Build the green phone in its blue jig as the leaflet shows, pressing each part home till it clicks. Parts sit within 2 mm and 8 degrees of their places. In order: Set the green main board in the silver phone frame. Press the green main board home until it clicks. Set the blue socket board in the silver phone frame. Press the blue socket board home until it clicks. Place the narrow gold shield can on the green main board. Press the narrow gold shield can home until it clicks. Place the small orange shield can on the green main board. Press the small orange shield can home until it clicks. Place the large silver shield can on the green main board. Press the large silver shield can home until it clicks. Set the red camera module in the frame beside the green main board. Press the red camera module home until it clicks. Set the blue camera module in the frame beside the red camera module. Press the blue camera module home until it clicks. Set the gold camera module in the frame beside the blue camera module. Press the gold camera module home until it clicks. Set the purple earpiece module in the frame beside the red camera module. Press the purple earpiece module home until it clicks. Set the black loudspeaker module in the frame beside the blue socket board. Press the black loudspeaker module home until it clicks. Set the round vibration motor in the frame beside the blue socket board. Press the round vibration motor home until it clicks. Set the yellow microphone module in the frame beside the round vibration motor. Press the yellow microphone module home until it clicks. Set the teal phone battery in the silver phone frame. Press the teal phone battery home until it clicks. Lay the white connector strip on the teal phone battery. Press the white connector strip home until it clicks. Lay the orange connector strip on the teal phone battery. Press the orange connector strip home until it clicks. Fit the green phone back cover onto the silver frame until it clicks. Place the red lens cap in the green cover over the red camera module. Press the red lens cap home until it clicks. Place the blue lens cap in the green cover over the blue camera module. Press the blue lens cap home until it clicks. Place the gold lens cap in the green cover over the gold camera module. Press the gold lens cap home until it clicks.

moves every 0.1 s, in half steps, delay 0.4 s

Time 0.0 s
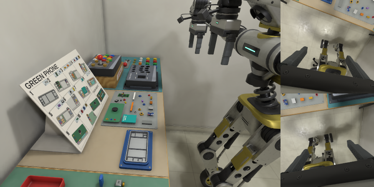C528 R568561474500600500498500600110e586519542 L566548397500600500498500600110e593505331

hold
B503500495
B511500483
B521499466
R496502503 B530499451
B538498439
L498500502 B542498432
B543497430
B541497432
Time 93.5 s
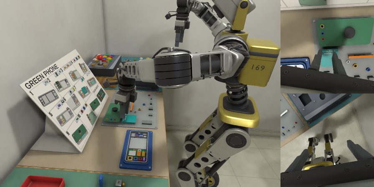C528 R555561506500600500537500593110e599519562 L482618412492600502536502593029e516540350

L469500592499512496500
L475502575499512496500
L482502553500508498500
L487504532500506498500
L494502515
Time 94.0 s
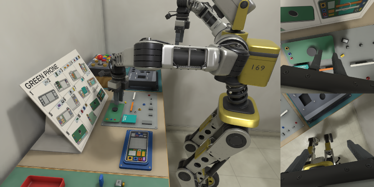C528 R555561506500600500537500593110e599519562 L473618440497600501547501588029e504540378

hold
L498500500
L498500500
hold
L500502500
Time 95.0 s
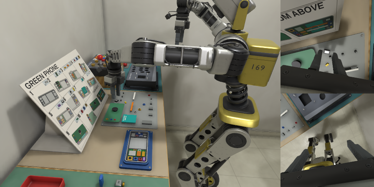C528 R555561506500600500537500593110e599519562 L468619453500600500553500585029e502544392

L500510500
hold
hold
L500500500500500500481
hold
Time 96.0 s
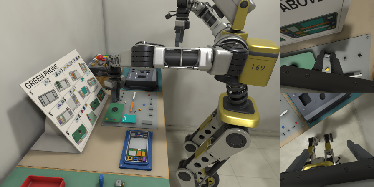C528 R555561506500600500537500593110e599519562 L468625453500600500551500586019e502547393

L500474498500498500500
L504468487500494500500
L512472472500490500500e503472467
L518480447500488500500
L527486423500484500500
L534494406500482498500
L537498397500482498500
L538502393498482498500e537492397
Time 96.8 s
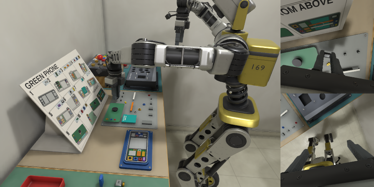C528 R555561506500600500537500593110e599519562 L469619450500600500548500588019e502543389

L536500393498482500500e544494402
L537500395500482500500e552502403
L539500395500482498500e559508408
L538500393500482498500
L537502395498482498500
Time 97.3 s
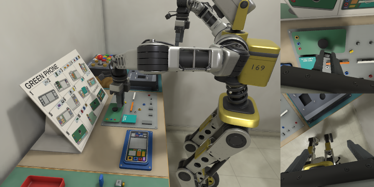C528 R555561506500600500537500593110e599519562 L478617425500600500534500594019e509539364

L532504406498482500500
L528508421498484500500
L520510444500488500500
L513512466500492500500
L506514483
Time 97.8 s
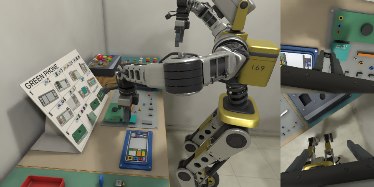C528 R555561506500600500537500593110e599519562 L488617398500600501517500598019e526542339

L501514494
L498510500
L500506502
L500504500
hold
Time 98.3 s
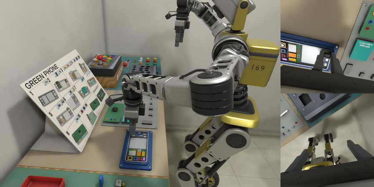C528 R555561506500600500537500593110e599519562 L493620384500600500508500600019e537547330

hold
hold
L500498500
L500496498
hold
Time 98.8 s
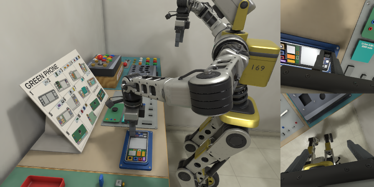C528 R555561506500600500537500593110e599519562 L493622384500600500508500600019e537547330

L500502500
hold
hold
hold
L500500500500500500510
L500500500500500500506
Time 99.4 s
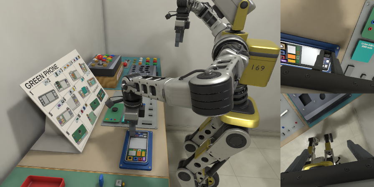C528 R555561506500600500537500593110e599519562 L493622384500600500508500600019e537547330

hold
hold
L500498500
L500496500
L502496500
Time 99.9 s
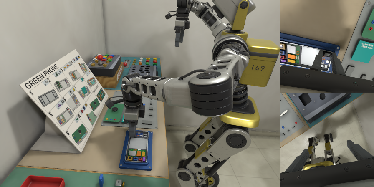C528 R555561506500600500537500593110e599519562 L493622384500600500508500600025e537547330

L506498499
L506498497
hold
L500500500
L500500502500500500475
hold
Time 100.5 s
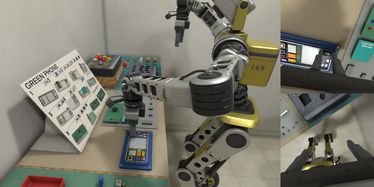C528 R555561506500600500537500593110e599519562 L493621384500600500508500600025e538547330

L500500500
hold
L500502500
L500506500
L500510500
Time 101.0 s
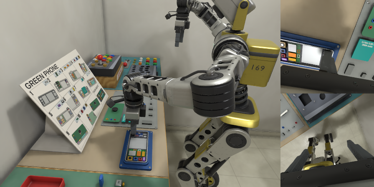C528 R555561506500600500537500593110e599519562 L494621384500600500508500600000e538547329

L500512498
L500516498
L500520498
L500522498
L500522498500500498500
hold
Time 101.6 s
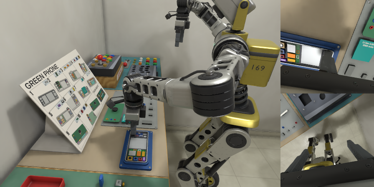C528 R555561506500600500537500593110e599519562 L494622384499600500508500600000e538547330

hold
L500504498
L500486500500500498515
L500478512
L500480528
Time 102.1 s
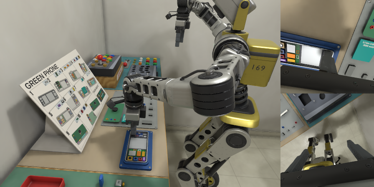C528 R555561506500600500537500593110e599519562 L494622384499600500508500600000e537547330

L500490551
L498494569
L499498585
L500500595
L499500599
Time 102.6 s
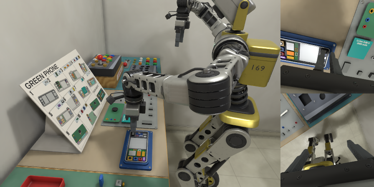C528 R555561506500600500537500593110e599519562 L494619388500600500508500600015e536547331

L499500597
L499500587e450486570
L501502573
L500502551
L499504533
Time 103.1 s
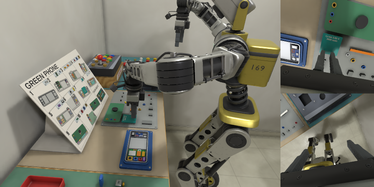C528 R555561506500600500537500593110e599519562 L493618411500600499508501600015e520543345

L500504516
hold
hold
hold
hold
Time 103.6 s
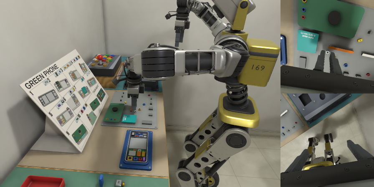C528 R555561506500600500537500593110e599519562 L493619426500600499508501600015e510541360

hold
L498498498
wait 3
L500512498
L500524498
L500528498
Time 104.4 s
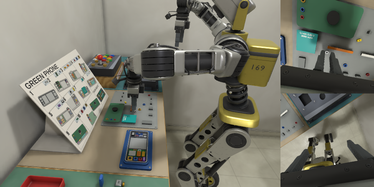C528 R555561506500600500537500593110e599519562 L493619426500600500508500600015e510541360

L498522500
L500516500
L500510500
hold
hold
L500500500500498500485
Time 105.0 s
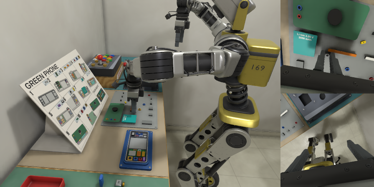C528 R555561506500600500537500593110e599519562 L493624426500600500508500600015e510543361

hold
hold
hold
hold
hold
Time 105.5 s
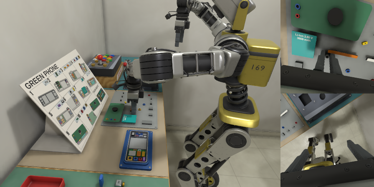C528 R555561506500600500537500593110e599519562 L493625426500600500507500600010e510544361

L500488500
L500476498
L504468487
L508470472
L513478450e529488451
L517486427
L521494410
L524500401
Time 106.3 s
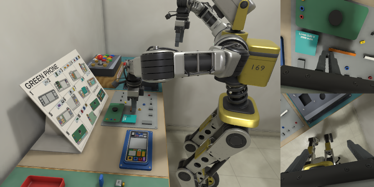C528 R555561506500600500537500593110e599519562 L493621425500600500507500600009e511542359

L523500397
L523500399
L521504410
L519508424
L512512446
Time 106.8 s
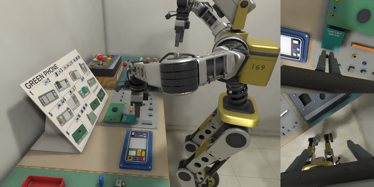C528 R555561506500600500537500593110e599519562 L498617405500600500507500600009e524543341

L507514467
L504516483
L501516494
L500514500
L500510502
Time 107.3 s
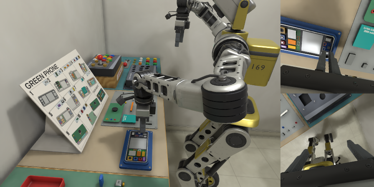C528 R555561506500600500537500593110e599519562 L503619384500600500507500600009e544549326

hold
hold
hold
hold
hold
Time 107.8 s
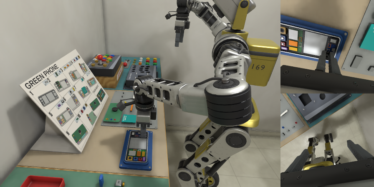C528 R555561506500600500537500593110e599519562 L504622382500600500507500600009e545549326

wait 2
L500500502500502500510
L500500500500502500506
L500500500
hold
L500496500
L500492500
L502490500
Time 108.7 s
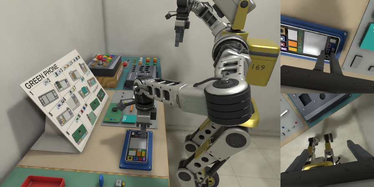C528 R555561506500600500537500593110e599519562 L504623382500600500508500600015e545549326

L508494499
L508498499
hold
hold
L500500500500500500484
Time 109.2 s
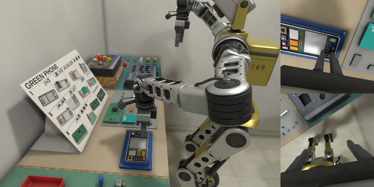C528 R555561506500600500537500593110e599519562 L504621382500600500508500600015e545549325

hold
hold
hold
L500502500
L500506500
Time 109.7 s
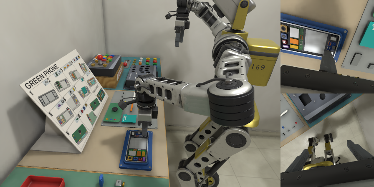C528 R555561506500600500537500593110e599519562 L505621381500600500508500600000e546550325

L500510500
L500512500
L500514500
L500518500
L500522500
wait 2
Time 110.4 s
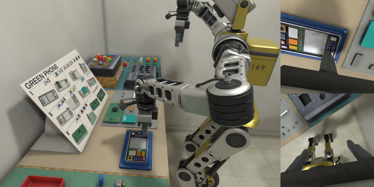C528 R555561506500600500537500593110e599519562 L505622382500600500508500600000e546549325

L502502500
L500484500502500500516
L496476511502508500500
L492478526500518500500
L485488547500530500500
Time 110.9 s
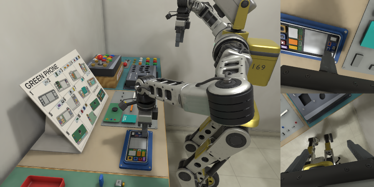C528 R555561506500600500537500593110e599519562 L505622382500600499508501600000e546549325

L477494564500536500500
L471498577500538500500e421472554
L468500586500538500500
L467498588500538502500
L469500590502538500500
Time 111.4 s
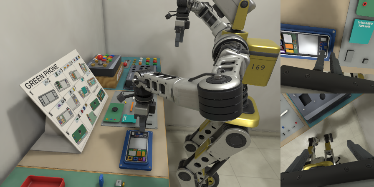C528 R555561506500600500537500593110e599519562 L502618389500600500524500597016e541548328

L469500590502538500500
L469500590500538500500
L469500590500538500500
L469500590500538500500e456492585
L467500590502538502500e463492589
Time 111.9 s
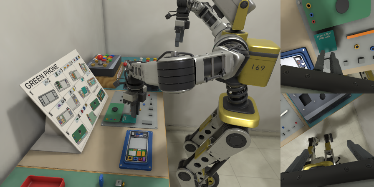C528 R555561506500600500537500593110e599519562 L494618411500600500556500583016e520542345

L469500588502538502500
L473502577500536500500
L477502564500532500500
L483502547500524502500
L488504530500516502500
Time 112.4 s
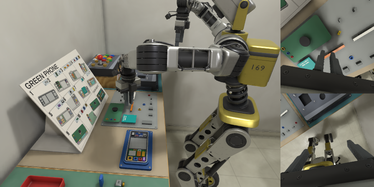C528 R555561506500600500537500593110e599519562 L486618435500600500581500559016e507540368

L494504513502508500500
hold
hold
hold
L500510500498490502500
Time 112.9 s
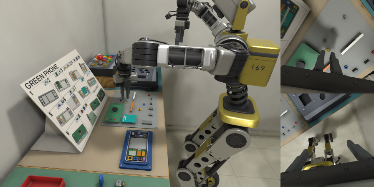C528 R555561506500600500537500593110e599519562 L481619449500600500592500538016e503542383

L502520498498480502500
L502526498500484500500
L502522500
L500516500
L500510500
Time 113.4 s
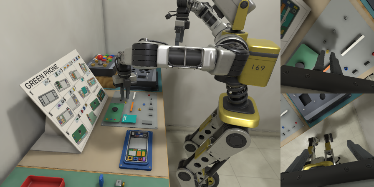C528 R555561506500600500537500593110e599519562 L481620449500600500591500542016e503542383

hold
hold
L500500500500500500484
hold
hold
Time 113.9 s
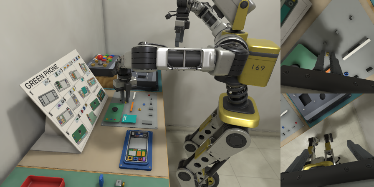C528 R555561506500600500537500593110e599519562 L481625448500600500588500547016e503545384

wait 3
L500488500
L500474498500498500500
L504468489500490500500
L510470474500480500500e506476473
L519478451500470500500
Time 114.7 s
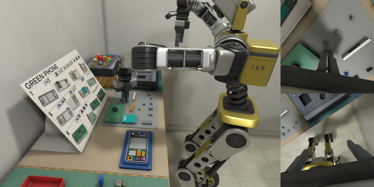C528 R555561506500600500537500593110e599519562 L481625448500600500588500547006e503545384

L526486429500464500500
L533496412500460498500
L536498404500460498500
L538500401500460498500
L538500401498460500500e551500409
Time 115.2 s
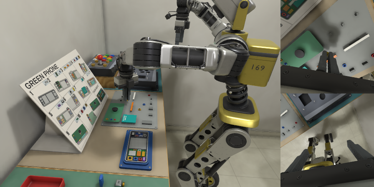C528 R555561506500600500537500593110e599519562 L484617441499600500579500561006e504540377

L538500401498460500500e561504408
L538500401500460498500e569514411
L538502401500460498500
L536502404500462500500
L534504414498464500500
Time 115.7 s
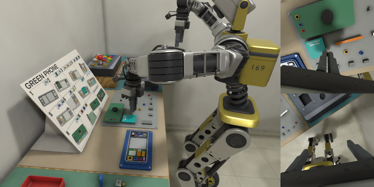C528 R555561506500600500537500593110e599519562 L493617415499600500552500586006e515540353

L527506427498466498500
L519510449498474498500
L511514468500482500500
L506514483
L501514494
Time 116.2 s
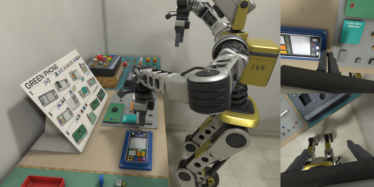C528 R555561506500600500537500593110e599519562 L503618391500600500519500598006e536546331

L500510500
L498506502
hold
hold
hold
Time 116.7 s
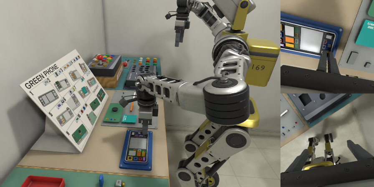C528 R555561506500600500537500593110e599519562 L505621385500600500508500600006e544549326

L500500500500500500510
L500500500500500500507
hold
hold
hold
hold
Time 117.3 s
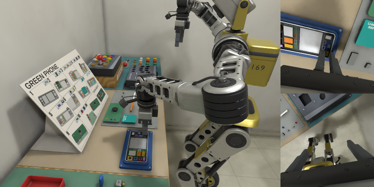C528 R555561506500600500537500593110e599519562 L505621385500600500508500600016e544549326

L500498500
L500496498
L499496494
L497498490
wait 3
L500500500500500500487
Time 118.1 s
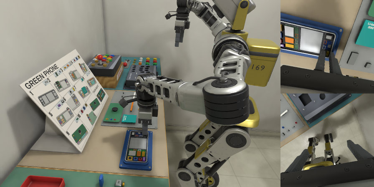C528 R555561506500600500537500593110e599519562 L505621384500600500508500600013e544549326

hold
hold
hold
L500504500
L500508500
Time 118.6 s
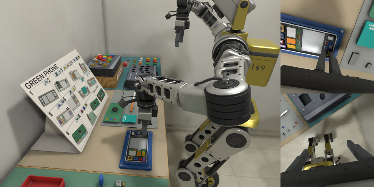C528 R555561506500600500537500593110e599519562 L505621383500600500508500600000e545550326

L500512500
L500514500
L500516500
L500520500
L500522500
hold
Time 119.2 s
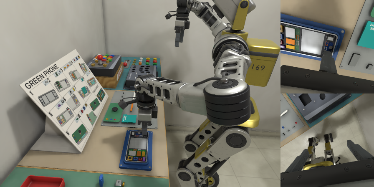C528 R555561506500600500537500593110e599519562 L505622383500600500508500600000e545549326

hold
L502502500
L500484500500500498540
L494476511500500500540
L487476524500500502540
L474486542500500500533
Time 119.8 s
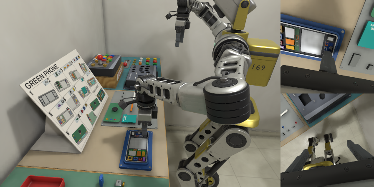C528 R555561506500600500537500593110e599519562 L505622383499600500508500600000e544549326

L462492558
L454496572
L453498578
L456500573
L463502560
